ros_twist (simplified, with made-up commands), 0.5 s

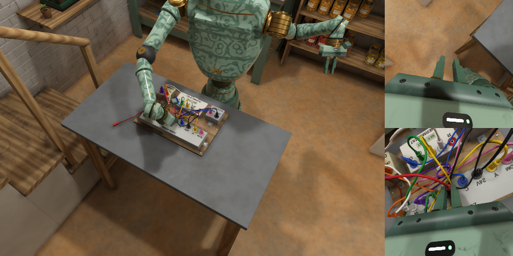R 477 -110 71, -52 24 -82, 43 90 -1, 11. L 58 533 240, 48 18 -86, 34 -94 0, 20. Base. Camera 1250 276 1195, -54 -20 -81, -35 94 0

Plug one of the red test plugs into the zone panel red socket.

right_twist: {linear: {x: 0.001, y: 0.000, z: 0.004}, angular: {x: 0.00, y: 0.00, z: 0.00}}
right_gripper: {position: 0.000}
left_twist: {linear: {x: 0.000, y: 0.000, z: 0.000}, angular: {x: 0.00, y: 0.00, z: 0.00}}
left_gripper: {position: 0.020}
cmd_vel: {linear: {x: 0.000, y: 0.000}, angular: {z: 0.000}}
